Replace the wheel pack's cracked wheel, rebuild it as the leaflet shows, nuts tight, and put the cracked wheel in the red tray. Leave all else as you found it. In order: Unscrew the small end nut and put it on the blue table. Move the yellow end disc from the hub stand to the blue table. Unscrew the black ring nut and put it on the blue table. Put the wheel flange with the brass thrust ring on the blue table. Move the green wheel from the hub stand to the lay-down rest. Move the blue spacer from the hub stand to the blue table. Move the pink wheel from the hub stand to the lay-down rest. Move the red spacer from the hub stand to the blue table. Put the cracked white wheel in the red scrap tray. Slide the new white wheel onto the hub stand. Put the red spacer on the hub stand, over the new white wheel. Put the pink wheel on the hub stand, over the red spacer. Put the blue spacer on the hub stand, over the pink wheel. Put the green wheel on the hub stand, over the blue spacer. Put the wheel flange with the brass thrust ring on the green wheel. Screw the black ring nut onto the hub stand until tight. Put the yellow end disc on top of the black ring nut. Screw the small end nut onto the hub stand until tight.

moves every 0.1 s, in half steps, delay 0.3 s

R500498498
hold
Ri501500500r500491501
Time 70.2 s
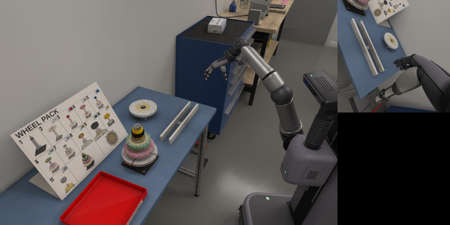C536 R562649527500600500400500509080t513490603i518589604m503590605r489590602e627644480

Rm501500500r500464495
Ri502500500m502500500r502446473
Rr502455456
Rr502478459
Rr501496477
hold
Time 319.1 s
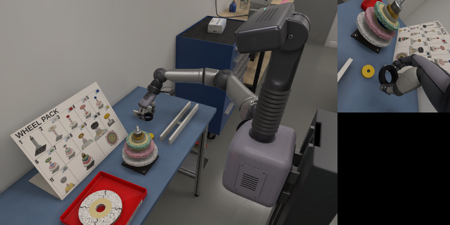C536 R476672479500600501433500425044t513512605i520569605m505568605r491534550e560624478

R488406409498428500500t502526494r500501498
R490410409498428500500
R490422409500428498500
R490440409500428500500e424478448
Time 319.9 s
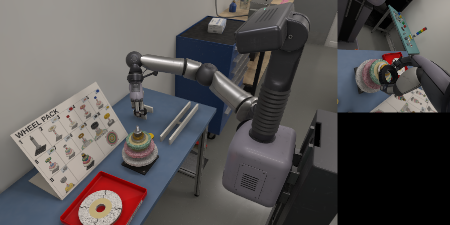C536 R472644447499600500519500402044t512512605i520569605m505568605r491536547e537613465

R498506462500472500500
hold
hold
R502498498500500500500
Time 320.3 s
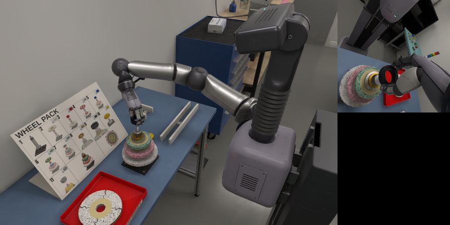C536 R470645436499600500549500413044t512512605i520569605m505568605r491536547e529613457

hold
R502500498
R500514498
R500528498
R500540498
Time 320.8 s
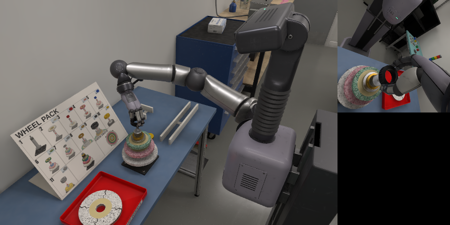C536 R471645435499600499550500413044t512512605i520569605m505568605r491536547e529613457

R500540498
R502532498
R502520498
R502514498
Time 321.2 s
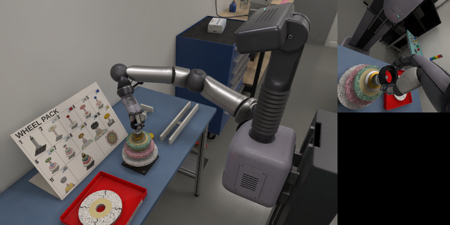C536 R470651436499600499550500413044t512512605i520569605m505568605r491536547e529616458

R502512496
R502518496
R502520496
R502516498
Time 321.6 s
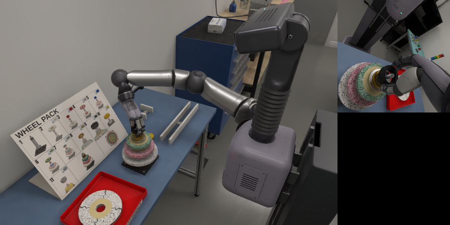C536 R470655436499600499550500413044t512512605i520569605m505568605r491536547e529617459

hold
hold
R502500496502516498500
R502500496502536498500
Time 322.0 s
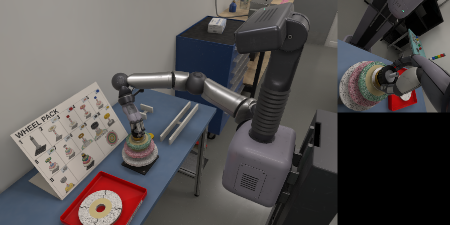C536 R470658436499600499550500413044t512512605i520568605m505568605r491536547e529618459

R504500498500560498500
R504500498500582500500
R504500498500604500500
R502500498500618500500t504527493e593488558
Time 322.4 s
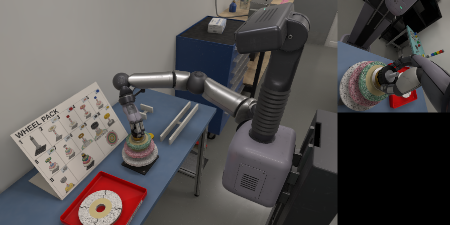C536 R470658436500600501538501407044t512512604i520568605m505568605r491536547e533618463

R502500498498628500500
R502500498498630500500
R502500498498626502500
R502500496498622502500e556420496
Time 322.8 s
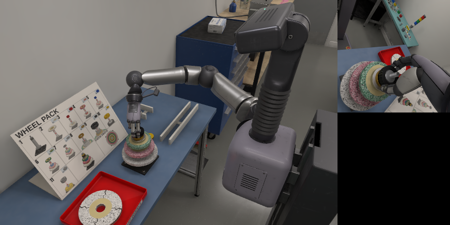C536 R470658436500600501474501403044t511512604i520568605m505568605r491536547e548615472

R499500494498612502500e530386464
R499500494498604500500e508358431
R502500498500600500500
R502500498500600500500t506527494
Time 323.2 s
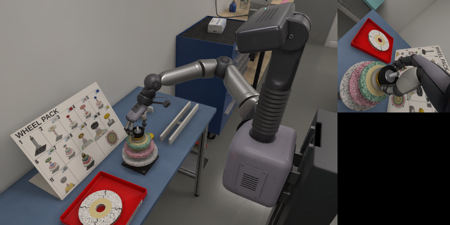C536 R471659436500600500413501450044t512512604i520568605m505568605r491536547e559601473

R502500498502600500500
R500500500502606500500
R500500500502618500500
R500500498502626502500
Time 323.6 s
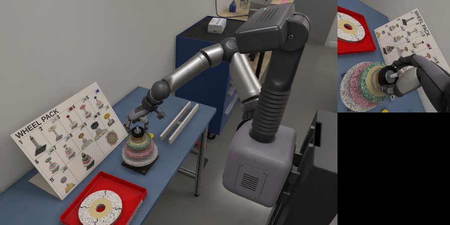C536 R471659435501600499401501510044t511512604i520568605m505568605r491536547e556579456

R500500498502630502500
R500500498502632500500
R500500498502632500500e423526428
R500500498502632500500t502527494m500489498
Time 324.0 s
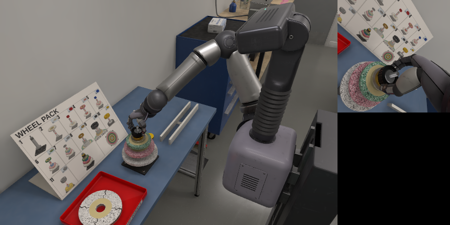C536 R471659436500600499433501574044t514511604i520568605m505568605r491536547e545572437

R500500500502630500500e427552458
R500500498502606498500
R500500498500562498500
hold
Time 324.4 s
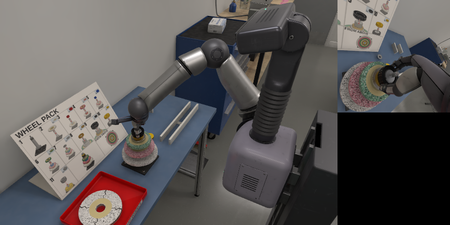C536 R471659435499600499509501600044t514511604i520568605m505567605r491536547e532578425

R502500500500506500500
hold
hold
R502500500500498500500t501514498i499494499m500494499
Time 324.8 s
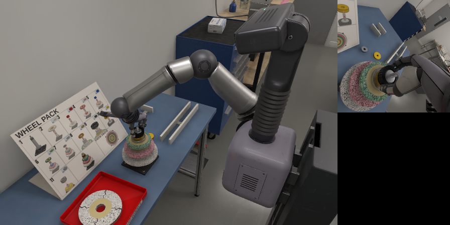C536 R471659435500600500544501590044t513511604i520568605m505568605r491536547e528582424

R502500500500490500500t499500500i500499500m500499500
R502500500500472500500t500499500i500502500m500502500
R500500500500450500500t500498500i500503500m500503500
R500500500500416500500t500497500i500504500m500504500e543464523
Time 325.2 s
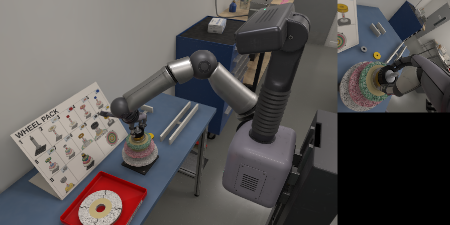C536 R471659435500600500543500590045t513510604i520568605m505568605r491536547e528582424

R500498500500388500500t500493500i500507500m500507500r500499502
R502498498500370502500t499493500i500504500m500505500r500498505e573460556
R502498498500364502500t499496500m500503500r500498506
R502498496500362500500t499500500r500499505e578488588
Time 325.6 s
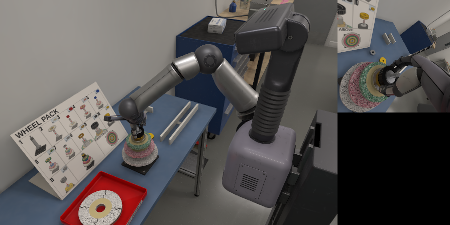C536 R470659436500600500498500600054t513506604i520573605m505572605r491536547e535576427

R502498498500364500500t500502500r500500504
R502498498500374500500
R502500498500384500500r500500502e556542600
R500500498500394500500
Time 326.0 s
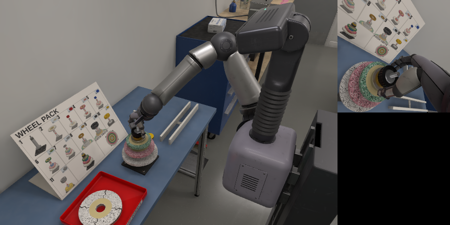C536 R471659435501600500422501563060t513503604i520575605m505575605r491534553e548573442

R498500500498400502500e539590610
R498498502498404502500
R498500502500404500500
R500500502500398500500
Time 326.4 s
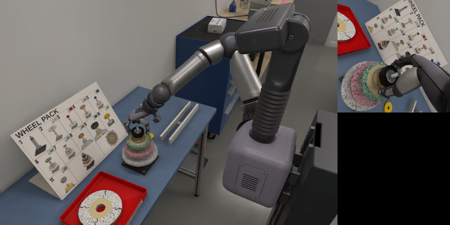C536 R471659435501600500400501498059t513504604i520575605m505575605r491534555e557583460

R500500498500394500500
R500498498500382502500
R500498498500372502500e431572496
R500498496498364500500
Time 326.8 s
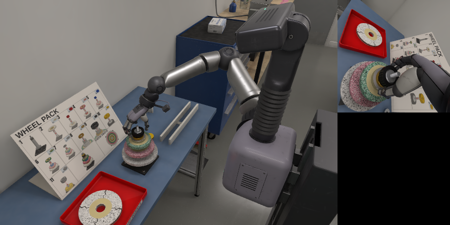C536 R471659436501600500420501441059t513504604i520575605m505575605r491534555e557602472

R500500496498362500500
R500500496500360500500
R502498496500366502500
R502498496500404500500
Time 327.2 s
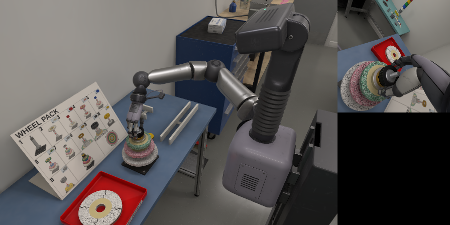C536 R471659436501600500489500401059t513504604i520575605m505575605r491534555e543613469

hold
hold
hold
hold
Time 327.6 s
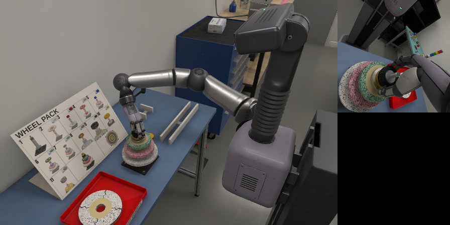C536 R470659435500600499550499413059t513504604i520575605m505575605r491534555e529615458

Rt500504500i500496500m500497500
Rt500511500i500489500m500489500
R502498498502504500500t500506500i500496500m500497500
R502498498502508500500t500502500i500497500m501498500
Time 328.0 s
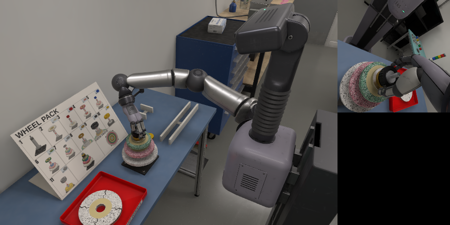C536 R471659436500600500550499414058t513504604i520574605m505575605r491534555e529615458

R502498498500516500500t500504500i499498500m500498500
R502498498500530502500t501515499i499492500m500492499r500500498e521502524
R502498498500566502500t502524496i499487499m500487498
R500498498502606500500t502526495i499487498m500487497r500500497
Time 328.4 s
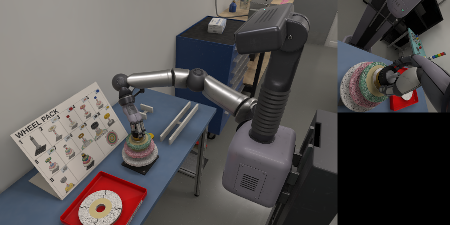C536 R471659436501600500546500411048t512508605i520569605m505570605r491534555e530614459

R500498498500632500500t502527494i498486497m500486496e600480565
R500498498500640500500i498485497r500500498
R500498498498638502500r500500498
R500498500498632502500r500500498e582442517
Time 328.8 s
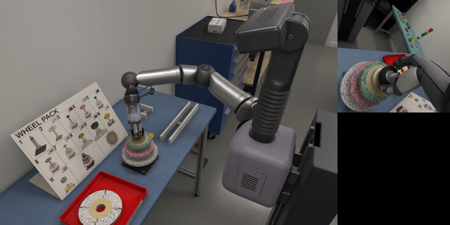C536 R471659436501600501492501400044t512511605i521567605m506568605r491534553e542612468

R500498498498620502500
R500498498498610502500i498486498r500501498
R500498498500602502500
R500498498500598500500
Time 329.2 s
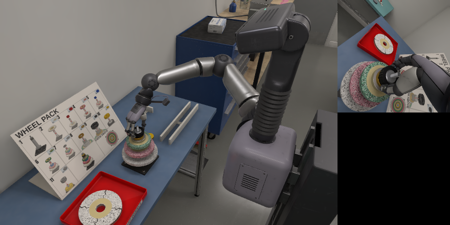C536 R471659435501600500421501439044t512511605i521567605m506568605r491534550e557603472

R500498500500596500500t503526494r500501498
R502498500500596500500e468396373
R502498500500608500500
R502498500500622500500e447448373
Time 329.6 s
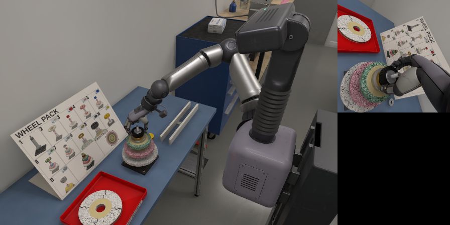C536 R471659435501600500400501496044t512511605i521567605m506568605r491535549e557581458

R502498502502634502500
R502498500502640502500e430498397
R502498500502642502500
R502498500500642500500e422536434
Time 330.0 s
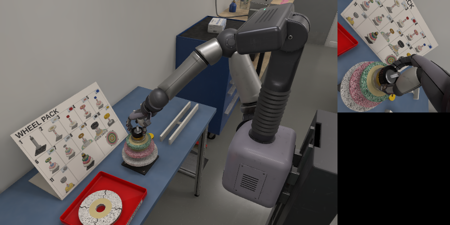C536 R470659435501600499423501563044t514511605i521567605m506568605r491536547e548570435

R502498500500642500500
R504498498500638500500e426558468
R504498498500600500500
R504498498500552500500
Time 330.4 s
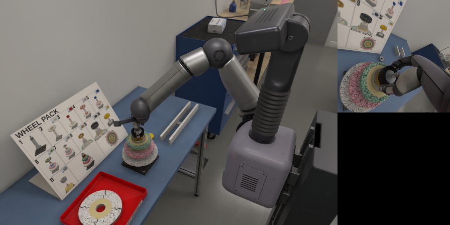C536 R470659436500600500502500600044t514510605i521566605m506567605r491536547e534575421

hold
hold
hold
R504498498500496500500t501517498i499492499m500492499
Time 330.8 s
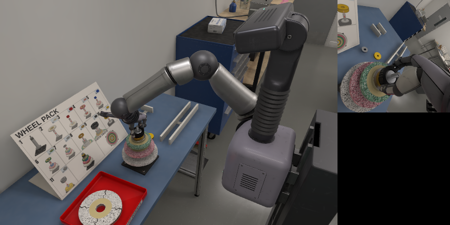C536 R470659436499600500545500589044t513510605i521566605m506567605r491536547e528581419

R504498498500490500500t500503500i500499500m500499500
R504498498500472500500t500499500i500501500m500501500
R502498498500448498500t499498500i500502500m500502500
R502498498500414500500t499497500i500503500m500504500e544462515
R502498498500386500500t499494500i500506500m500506500r500500501
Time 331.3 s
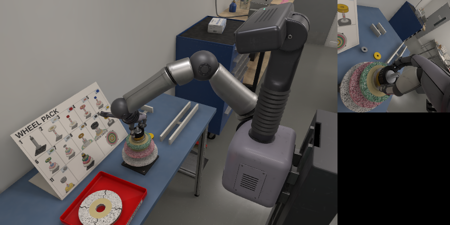C536 R471659436499600500542500591046t514509605i521567605m506568605r491536547e529580419

R502498498500370500500t499495500i499506500m500507500r500499504e572454548
R502498498500364500500t499497500m500503500
R500498498500362500500t499500500r500499505e574480582
R502498498498364500500r500499504
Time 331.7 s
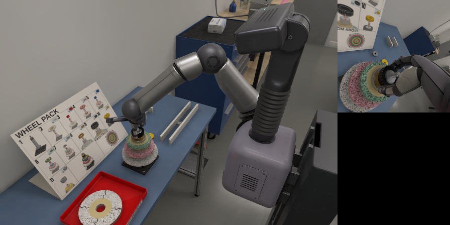C536 R471659436500600500487500599055t514504605i521572606m506573605r491536548e538572424

R502500498498374500500r500499504
R502500498500386500500t500501500e553540617
R500500498500394502500e547570634
R498498500500400502500
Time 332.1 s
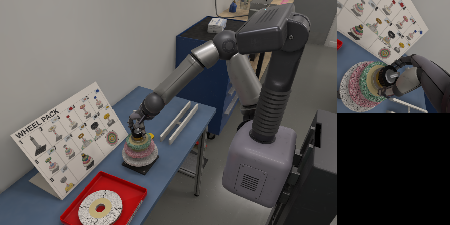C536 R471659435501600500416501555059t513503605i520575605m506575605r491534554e551571440

R498498504500404500500
R500500502500402500500
R500500500500398500500
R500500500500394500500
